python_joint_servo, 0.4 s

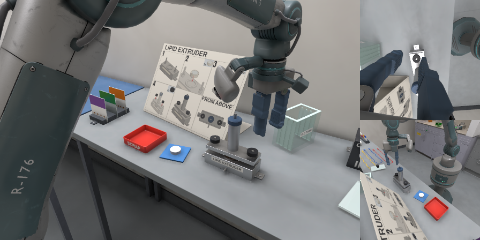R joints 30 28 81 0 70 -75, 547 -302 159, 0 0 -100, -70 71 0, 40. Torso joints 32. Camera -7 -267 473, 84 26 -47, 28 -96 -4
arm.servo_j([0.529, 0.497, 1.410, -0.001, 1.228, -1.307])
arm.gripper.move(0.040)
torso.move(0.032)

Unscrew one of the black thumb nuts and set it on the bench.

arm.servo_j([0.510, 0.496, 1.453, -0.001, 1.189, -1.079])
